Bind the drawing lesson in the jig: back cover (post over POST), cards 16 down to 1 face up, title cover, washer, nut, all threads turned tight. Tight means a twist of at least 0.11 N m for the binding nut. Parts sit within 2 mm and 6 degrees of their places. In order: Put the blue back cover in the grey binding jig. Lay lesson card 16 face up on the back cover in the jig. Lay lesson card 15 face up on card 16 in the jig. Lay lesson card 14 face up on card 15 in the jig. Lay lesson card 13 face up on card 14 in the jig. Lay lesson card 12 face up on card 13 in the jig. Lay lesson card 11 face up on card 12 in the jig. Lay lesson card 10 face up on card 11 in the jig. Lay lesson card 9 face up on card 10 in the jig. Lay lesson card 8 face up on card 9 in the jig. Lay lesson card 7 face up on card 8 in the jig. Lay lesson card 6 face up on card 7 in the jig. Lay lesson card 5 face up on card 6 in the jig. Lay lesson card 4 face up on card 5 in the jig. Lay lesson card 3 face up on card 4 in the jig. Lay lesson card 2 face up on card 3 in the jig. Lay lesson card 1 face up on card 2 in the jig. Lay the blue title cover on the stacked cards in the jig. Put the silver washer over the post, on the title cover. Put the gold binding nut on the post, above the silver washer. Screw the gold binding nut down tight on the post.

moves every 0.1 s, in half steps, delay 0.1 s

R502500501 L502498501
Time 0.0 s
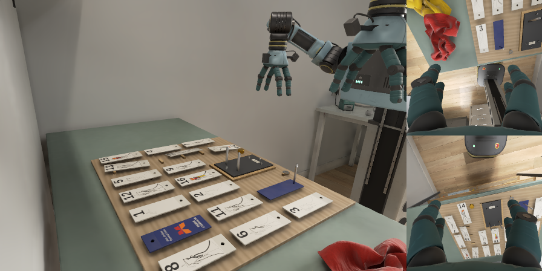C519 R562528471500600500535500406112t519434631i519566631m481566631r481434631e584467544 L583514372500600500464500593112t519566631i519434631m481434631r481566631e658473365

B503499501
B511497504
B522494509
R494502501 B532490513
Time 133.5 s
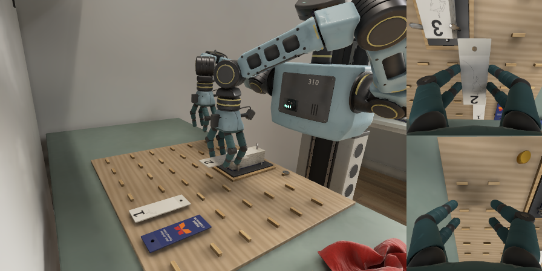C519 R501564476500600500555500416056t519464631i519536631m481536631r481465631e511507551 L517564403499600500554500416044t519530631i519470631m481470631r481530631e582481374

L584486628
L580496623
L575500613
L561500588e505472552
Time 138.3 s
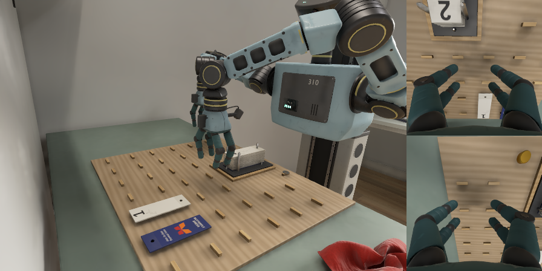C519 R501564476500600500555500416056t519464631i519536631m481536631r481465631e511507551 L506567400501600501554500416055t519536631i519464631m481465631r481535631e576484379

L413536394e445612491
L417534399e442614513
L429530412497500501500e447608531
L446524431
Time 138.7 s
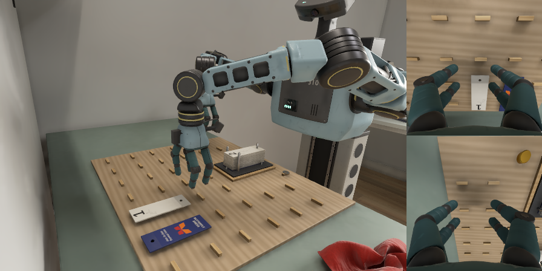C519 R501564476500600500555500416056t519464631i519536631m481536631r481465631e511508552 L492572383502600502554501416055t519536631i519464631m481465631r481536631e568500376

L464518453
L480510472
L490506486
hold
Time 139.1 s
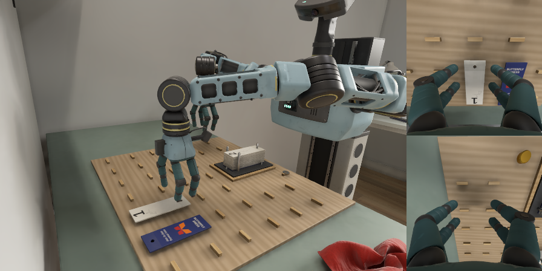C519 R501565476500600500555500416056t519464631i519536631m481536631r481465631e511507552 L486574376502600501554500416055t519536631i519464631m481465631r481536631e562513382

L501500498
hold
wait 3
L504506501
L504516501
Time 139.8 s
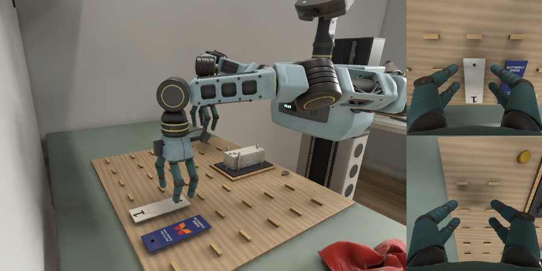C519 R501564476500600500555500416056t519464631i519536631m481536631r481465631e511507551 L486575375502600501554500416055t519536631i519464631m481465631r481536631e561514384

L504532501
L504542501
L504542501
L504534501t500495500i500505500m500505500r500495500
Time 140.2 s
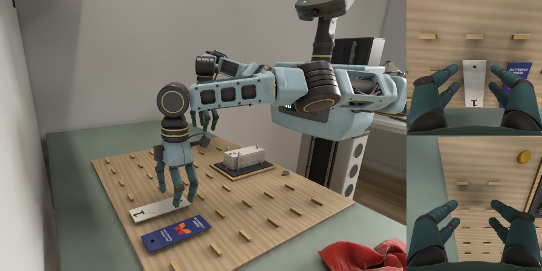C519 R501564476500600500555500416056t519464631i519536631m481536631r481465631e511507551 L486579375502600501554500416055t519536631i519464631m481465631r481536631e561516384

L504522501
Lt500495500i500505500m500505500r500495500
L504506501t500495500i500505500m500505500r500495500
Lt500499500i500502500m500502500r500498500
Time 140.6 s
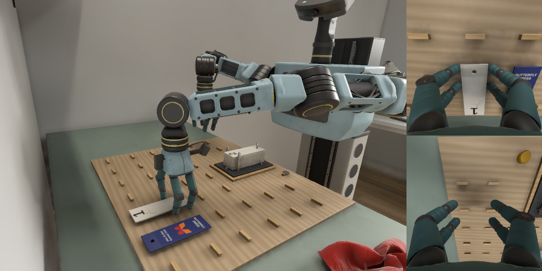C519 R501564476500600500555500416056t519464631i519536631m481536631r481465631e511507551 L486583376502600501554500416047t519531631i519468631m481469631r481532631e561518384

Lt500496499i500507499m500506499r500493499
L504498501t500495499i500509498m500508498r500492498
L504490501m500508499r500492499
L506476502i500508499
L519454515
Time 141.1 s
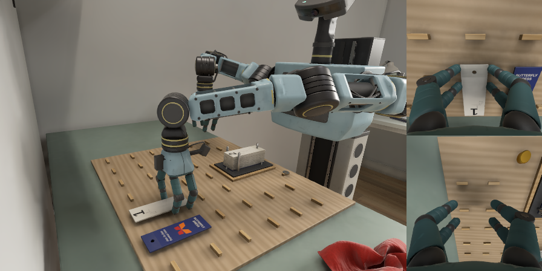C519 R501565476500600500555500416056t519464631i519536631m481536631r481465631e511507551 L486583376502600501554500416044t519530631i519470631m481470631r481530631e561518384

L536440532i500507499
L560438558
L581444580
L597452596
